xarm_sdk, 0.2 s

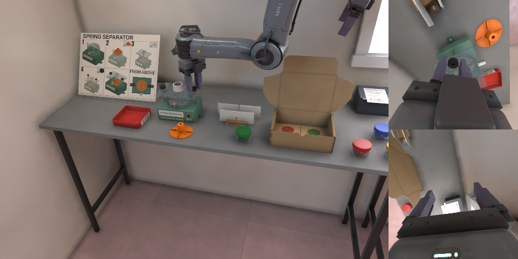R 304 -57 335, 28 19 -94, 89 -43 17, 94. L 339 496 135, 0 0 -100, -50 87 0, 33. Base. Camera -763 559 697, 82 -4 -57, -9 -99 -7
right.set_servo_cartesian([303.8, -56.7, 335.3, 169.5, -17.0, 67.2])
right.set_gripper_position(850)
left.set_servo_cartesian([338.9, 496.1, 134.9, 179.9, 0.0, -150.1])
left.set_gripper_position(297)
base.move(0.0, 0.0, 0.0)

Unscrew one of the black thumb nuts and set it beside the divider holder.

right.set_servo_cartesian([303.9, -56.6, 335.4, 169.5, -17.0, 67.2])
left.set_servo_cartesian([338.7, 496.2, 134.8, 179.9, 0.0, -150.1])
left.set_gripper_position(171)
base.move(0.0, 0.1, 0.0)
